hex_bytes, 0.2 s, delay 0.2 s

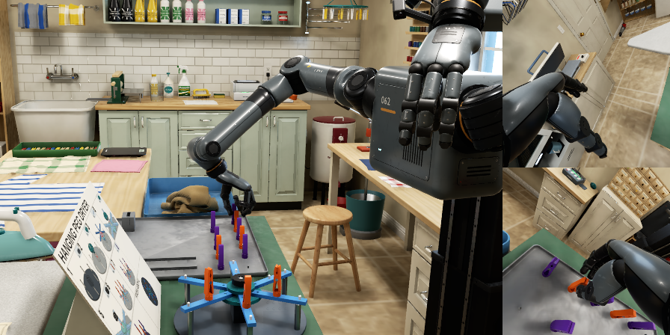R -33 536 1597, 0 100 1, 99 0 13, 21, tips 17 29 123, 25 66 124, 6 67 124, -13 41 66. L 228 125 719, 1 100 0, 47 0 88, 96, tips 17 13 122, 29 -106 123, 6 -107 125, -18 -107 121. Base. Camera 605, 0 24 97, 100 -2 0

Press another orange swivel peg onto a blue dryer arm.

800800800800800800E378017EA80A800800800800800800800800800800800800800800800000800800800800800800800800800800800800800800800
